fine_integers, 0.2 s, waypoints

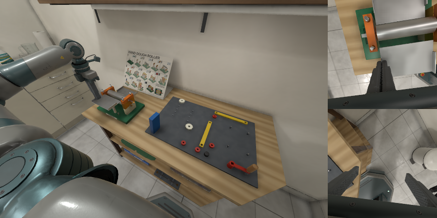R 405 -444 185, 0 0 -100, -69 -72 0, 128. L 387 640 141, 0 0 -100, -1 -100 0, 2. Base. Head 29 44. Camera 125 40 542, 63 35 -70, 49 -87 0
40507,-44416,18481,-29143,11719,46,12800,38656,64019,14054,-31400,87,31,229,0,0,0,5068,7694

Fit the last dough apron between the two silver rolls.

40493,-44415,18489,-29130,11714,54,12800,39290,63910,13752,-31420,86,25,27,-5,11,-2,5054,7693
